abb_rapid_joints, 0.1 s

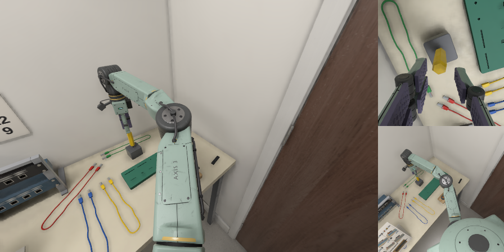R joints 20 108 -89 55 -75 102 -61, 858 94 179, -2 -1 -100, -99 -12 2, 36. Torso joints 619. Base. Camera 240 -26 566, 79 -25 -57, -30 -95 0
MoveAbsJ [20.3,108.1,-89.4,55.1,-74.9,101.8,-60.8], vmax, fine, tool0;
g_MoveTo 36.0;
Set_torso [618.6];
Set_base [0.0,0.0,0.0];

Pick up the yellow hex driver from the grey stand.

MoveAbsJ [20.5,107.5,-90.1,55.4,-74.8,100.8,-53.3], vmax, fine, tool0;
